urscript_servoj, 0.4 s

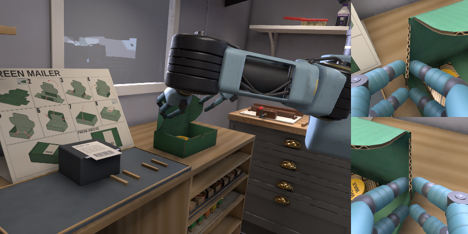R joints 96 59 -96 126 -127 57 -31, 537 -130 1035, 69 26 -67, 35 -94 0, 0, tips 19 -7 132, 19 10 132, -19 6 132, -19 -8 131. L joints 102 55 -102 121 -122 50 -37, 550 109 1036, 66 -34 -67, -46 -89 0, 1, tips 19 6 132, 19 -11 131, -19 -8 131, -19 7 131. Torso joints 691. Base. Camera 6 844 1226, 55 -80 -22, -81 -58 8
servoj([1.6793, 1.0227, -1.6713, 2.1946, -2.2226, 1.0034, -0.5367]) # right
rq_move(255) # right
set_thumb([0.019, -0.007, 0.132]) # right
set_index([0.019, 0.010, 0.132]) # right
set_middle([-0.019, 0.006, 0.132]) # right
set_ring([-0.019, -0.008, 0.131]) # right
servoj([1.7750, 0.9628, -1.7787, 2.1072, -2.1287, 0.8641, -0.6472]) # left
rq_move(252) # left
set_thumb([0.019, 0.006, 0.132]) # left
set_index([0.019, -0.011, 0.131]) # left
set_middle([-0.019, -0.008, 0.131]) # left
set_ring([-0.019, 0.007, 0.131]) # left
set_torso([0.691])
set_base([0.000, 0.000, 0.0000])

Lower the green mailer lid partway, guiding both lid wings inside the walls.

rq_move(254) # right
set_thumb([0.019, 0.011, 0.122]) # right
set_index([0.019, -0.017, 0.116]) # right
set_middle([-0.019, -0.019, 0.116]) # right
set_ring([-0.019, 0.016, 0.117]) # right
rq_move(255) # left
set_thumb([0.019, -0.009, 0.123]) # left
set_index([0.019, 0.012, 0.120]) # left
set_middle([-0.019, 0.014, 0.119]) # left
set_ring([-0.019, -0.015, 0.119]) # left
set_base([0.000, 0.000, 0.0001])
